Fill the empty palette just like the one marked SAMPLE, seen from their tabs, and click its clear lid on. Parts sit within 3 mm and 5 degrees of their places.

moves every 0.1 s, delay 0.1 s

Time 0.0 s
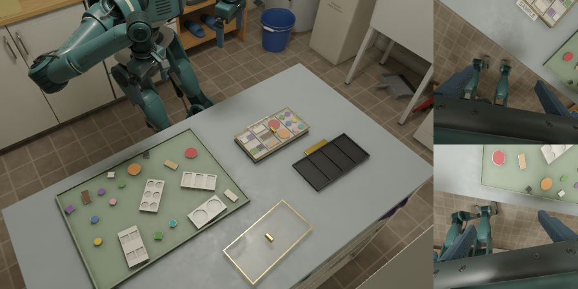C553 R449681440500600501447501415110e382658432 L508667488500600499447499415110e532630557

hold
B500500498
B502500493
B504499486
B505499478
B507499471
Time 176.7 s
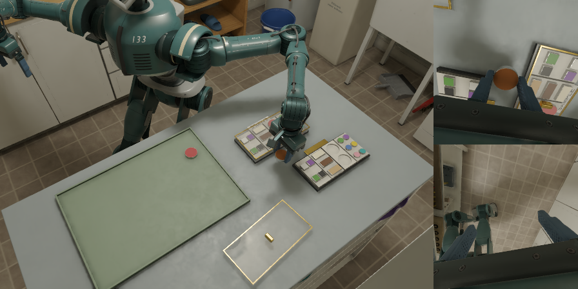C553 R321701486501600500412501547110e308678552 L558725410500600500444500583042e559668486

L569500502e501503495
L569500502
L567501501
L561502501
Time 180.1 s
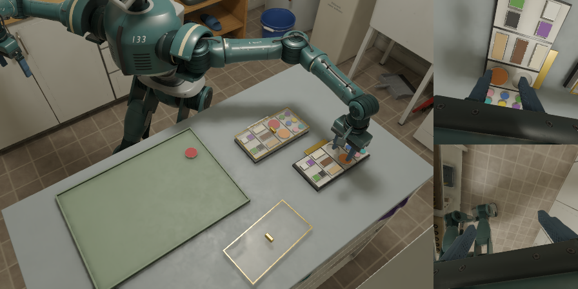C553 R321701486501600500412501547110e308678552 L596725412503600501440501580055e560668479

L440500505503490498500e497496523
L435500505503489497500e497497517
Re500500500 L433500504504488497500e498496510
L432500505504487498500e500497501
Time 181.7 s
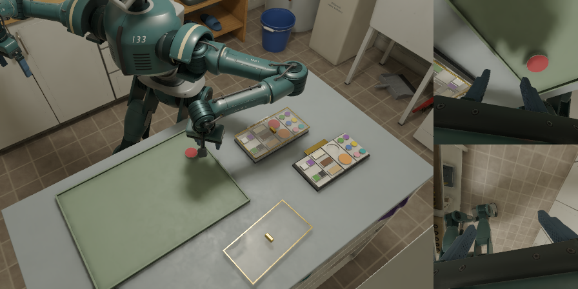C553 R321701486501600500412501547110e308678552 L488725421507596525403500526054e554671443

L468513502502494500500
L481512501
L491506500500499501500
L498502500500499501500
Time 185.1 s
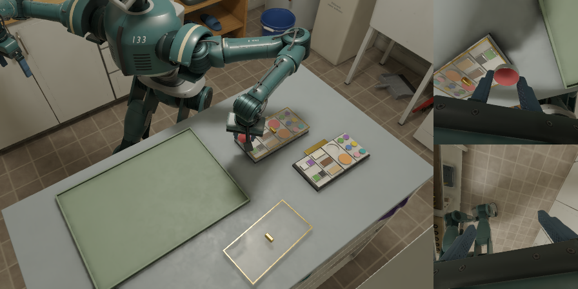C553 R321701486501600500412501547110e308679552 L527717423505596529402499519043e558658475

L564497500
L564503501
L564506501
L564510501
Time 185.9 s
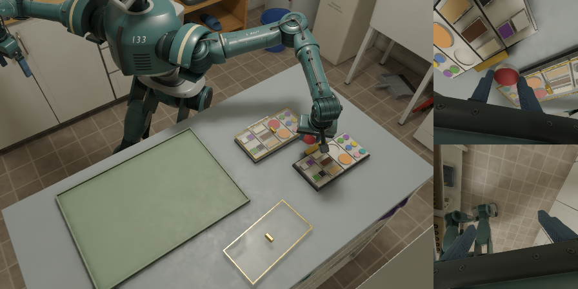C553 R321701486501600500412501547110e308678552 L581724424505596529402499519043e558657480

L548511500
L535512500499501498500
L524514499
L512511499
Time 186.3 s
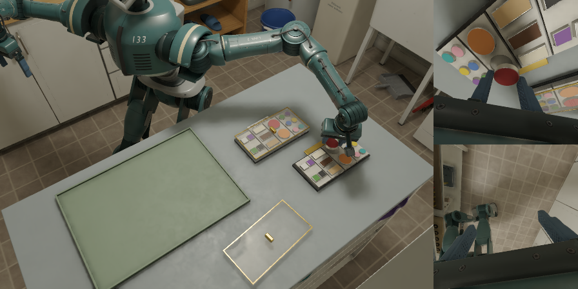C553 R321701486501600500412501547110e308678552 L596728425506596528402500520043e559660476

hold
L500500499
hold
hold
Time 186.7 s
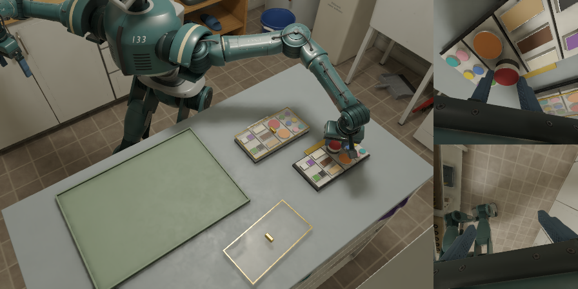C553 R321701486501600500412501547110e308678552 L598730425507596528402501520043e559661474

hold
L500504500
L500508500
L500509500
L500507500
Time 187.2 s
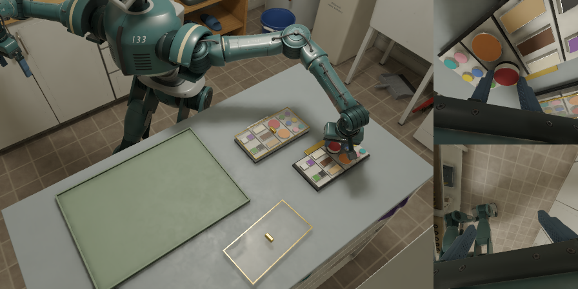C553 R321701486501600500412501547110e308678552 L598732425507596528402501520043e559662473

L499505500
L500505500
L500503500
hold
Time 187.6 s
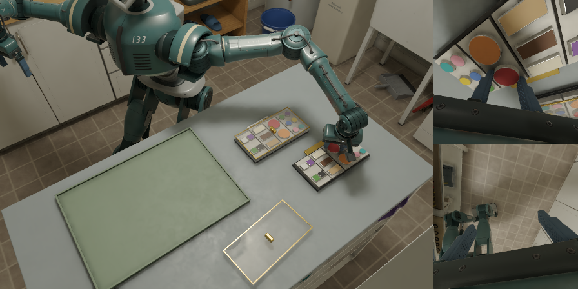C553 R321701486501600500412501547110e308678552 L598733425507596528402501520043e559662473

hold
L500502500501500500514
L500502500501500500504
hold
hold
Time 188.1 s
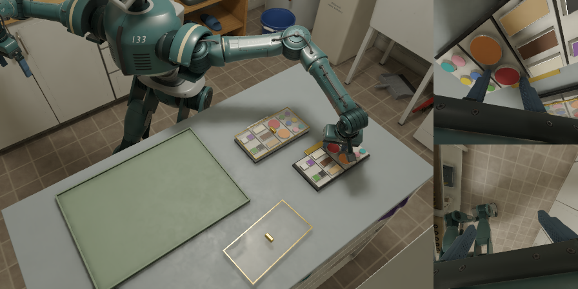C553 R321701486501600500412501547110e308678552 L598733425507596529402501520047e559662473

L500499500
L500492500
L497484497499499500500
L492478491499497500500
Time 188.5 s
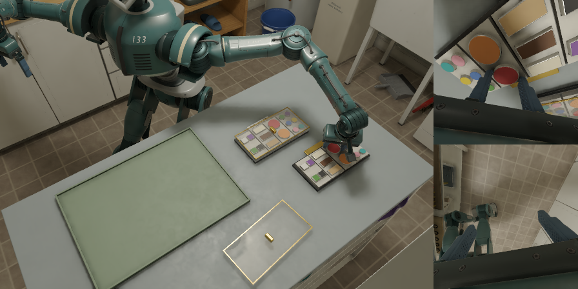C553 R321701486501600500412501547110e308678552 L598731424507596529402501520047e559661473

L484482480498493501483
L476492469497490501500
L468499460496487500500
L462500452495485500500
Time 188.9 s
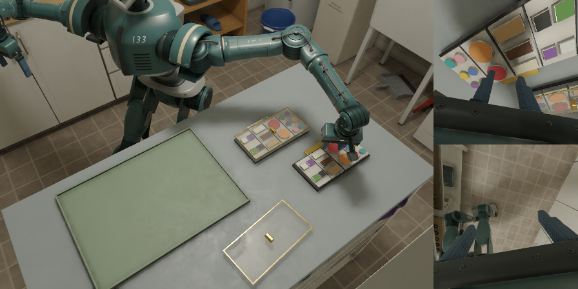C553 R321701486501600500412501547110e308678552 L590726415503597525400501508030e559661468

L459500448494483500500
L458501446494482500500
L458501446494482500500e495516466
L458500446494483499500
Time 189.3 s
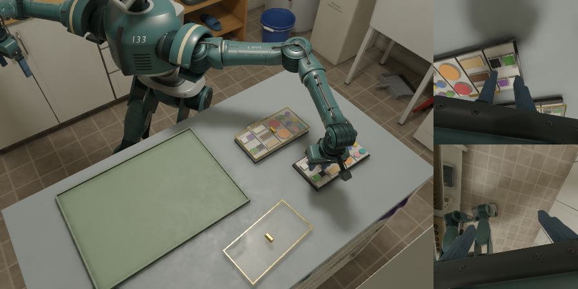C553 R321701486501600500412501547110e308678552 L575726395498598518401501487030e558664458

L458499445494483498500
L458500445494482498500
L459501446494482498500
L459501446494483497500
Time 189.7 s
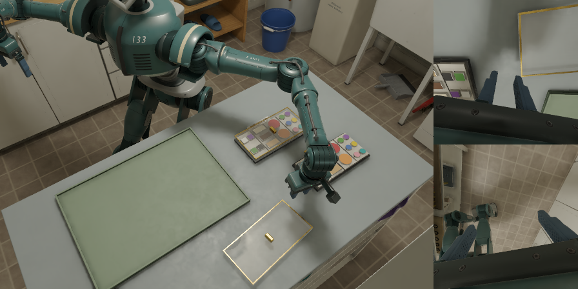C553 R321701486501600500412501547110e308679552 L557726372496599509408500462030e553670442

L461500449495484497500
L466500455496485497500
L474503465496488498500
L482508475497492498500
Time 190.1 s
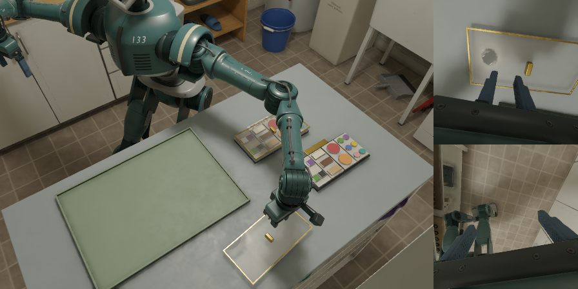C553 R321701486501600500412501547110e308679552 L539726349499600502421500439030e541677422

L490509486498496499500
L496506494
hold
hold
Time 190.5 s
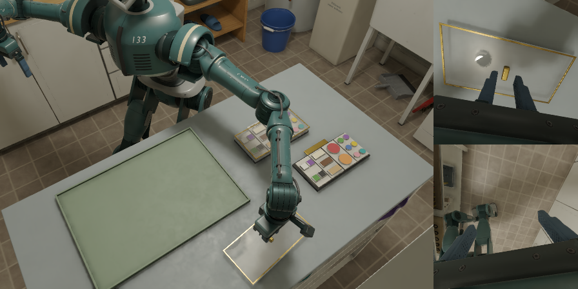C553 R321701486501600500412501547110e308679552 L535729344500600499424499435030e538679419

hold
hold
L500508500
L500515500
L500515500
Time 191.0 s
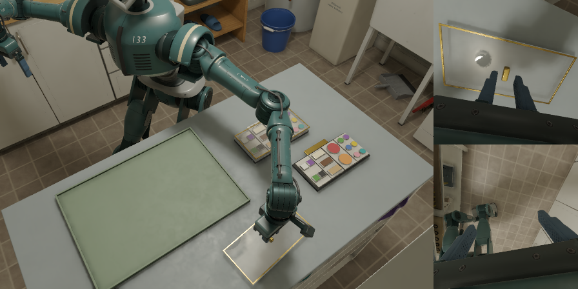C553 R321701486501600500412501547110e308679552 L535731344500600499424499435030e538679420

L500510500
L500505500
L500502500
hold
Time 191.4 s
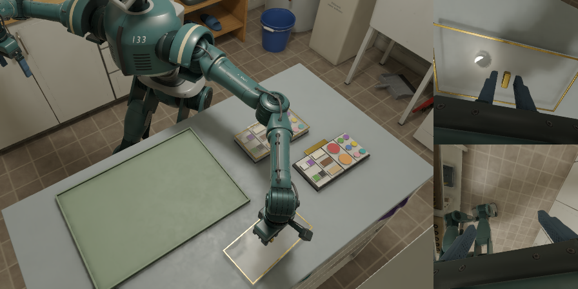C553 R321701486501600500412501547110e308679552 L535735344500600499424499435030e538680420

L500500500500500500477
hold
hold
hold
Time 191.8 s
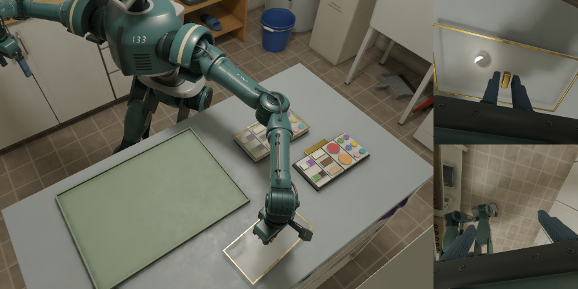C553 R321701486501600500412501547110e308679552 L535735344500600499424499435012e538680420

hold
hold
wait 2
L500490500
L501480501
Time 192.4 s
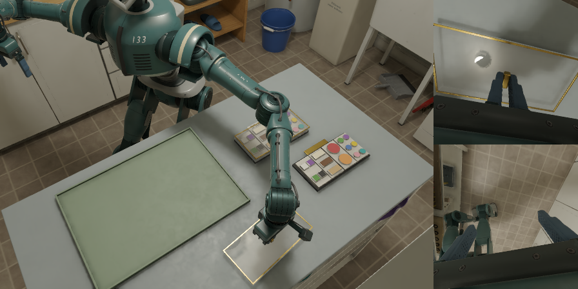C553 R321701486501600500412501547110e308679552 L535734344500600499424499435012e538680420

L505474506
L511474513
L519474522500501500500
L526474530500502500500
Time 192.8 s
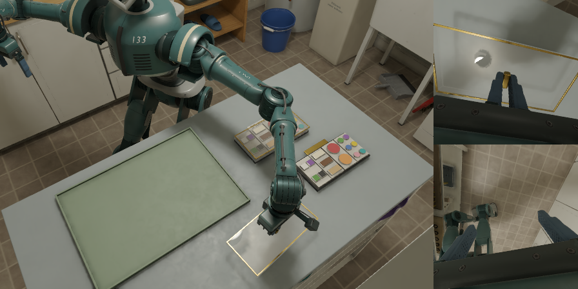C553 R321701486501600500412501547110e308679552 L540723349500600499424499435012e543676424

L533470539500502500500
L538465544501502500500
L540467547501502500500e522488540
L539474547501503500500e518491541
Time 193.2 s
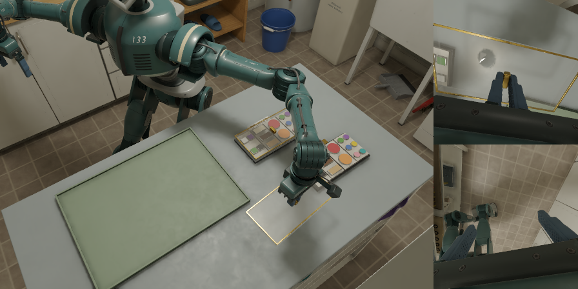C553 R321701486501600500412501547110e308679552 L553711364500600499422500437012e551672437

L540484547e516495542
L540493547500502500500e513495543
Re500499501 L540505546500502501500
L540513546501502500500
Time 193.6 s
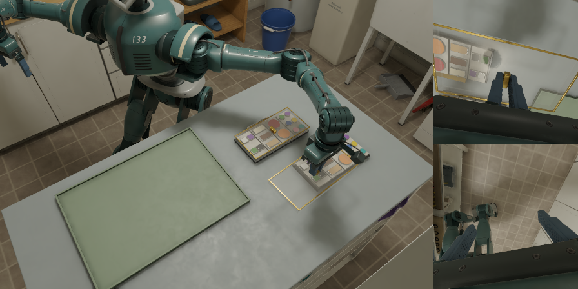C553 R321701486501600500412501547110e308679552 L572706386500600499420500440012e559668459

L540522546500502500500
L539529546500503500500
L535531541
L530528534501501500500e500509522
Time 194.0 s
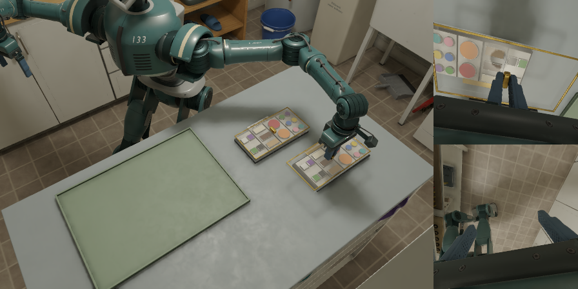C553 R321701486501600500412501547110e308678552 L587716403500600499418500443012e560667473

L521522525500501500500
L514515517
L507507509
hold
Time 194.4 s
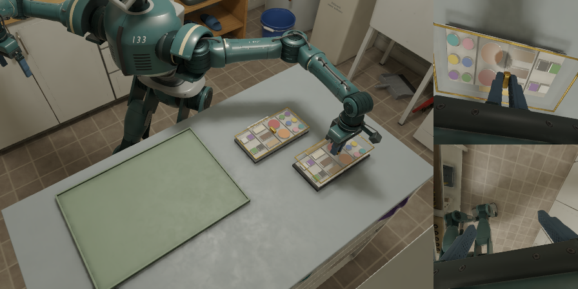C553 R321701486501600500412501547110e308678552 L596724413500600499417500444012e560671481

L500500500
hold
L500499500
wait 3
L500506500
L500512500
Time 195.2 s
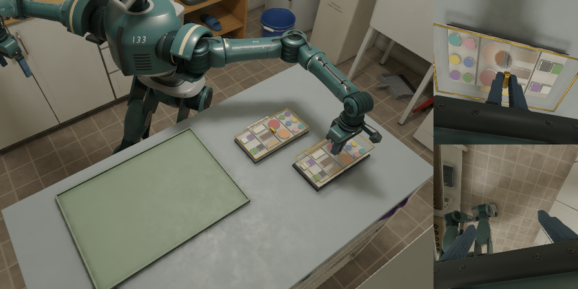C553 R321701486501600500412501547110e308678552 L596724413500600499417500444012e560671480

L500513499
L500510500
L500507500
L500505500
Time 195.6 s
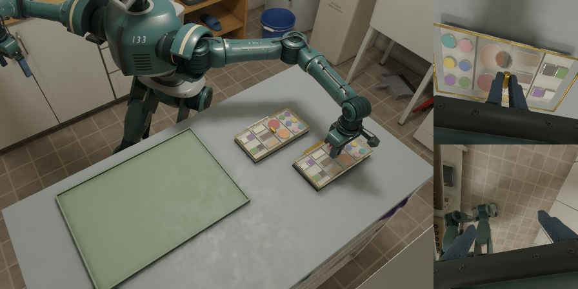C553 R321701486501600500412501547110e308678552 L596730413500600499417500444012e560672480

L500505500
L500507500
L500510500
L500513500
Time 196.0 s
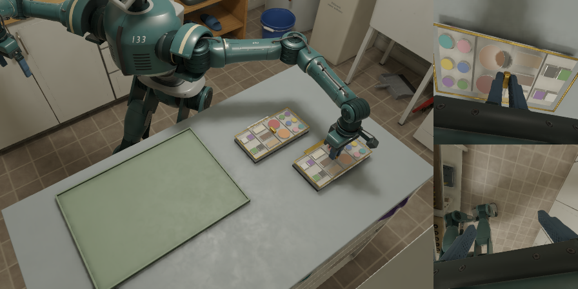C553 R321701486501600500412501547110e308678552 L596731413501600499417500444012e560672480

hold
hold
hold
L500507500
L500502500
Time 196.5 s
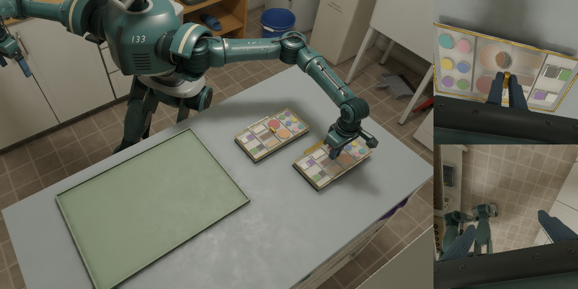C553 R320701486501600500412501547110e308678552 L596731413501600499417500444012e560673480

L500499500
L500498500
hold
hold
